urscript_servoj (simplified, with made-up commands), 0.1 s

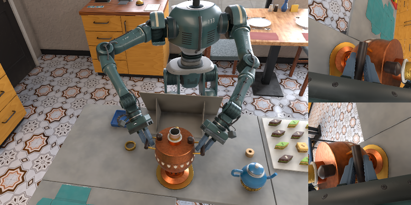R joints 83 59 -105 83 -80 21 42, 620 -311 201, 64 37 -67, -20 -76 -61, 18. L joints 72 -3 -76 33 98 -40 -165, 677 -98 199, 38 -66 -65, -21 -74 63, 18. Torso joints 459. Base. Camera 1319 -301 1024, -76 3 -64, 8 100 -5
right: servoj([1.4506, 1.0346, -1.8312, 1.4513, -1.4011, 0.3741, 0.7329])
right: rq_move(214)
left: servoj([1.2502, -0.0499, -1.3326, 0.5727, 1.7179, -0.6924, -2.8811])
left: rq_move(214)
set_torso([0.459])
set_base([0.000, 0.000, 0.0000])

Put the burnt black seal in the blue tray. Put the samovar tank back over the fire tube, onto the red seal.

right: servoj([1.4436, 1.0311, -1.8325, 1.4453, -1.4004, 0.3711, 0.7287])
right: rq_move(255)
left: servoj([1.2450, -0.0641, -1.3252, 0.5437, 1.7239, -0.6949, -2.9071])
left: rq_move(255)
set_base([0.000, 0.000, -0.0001])
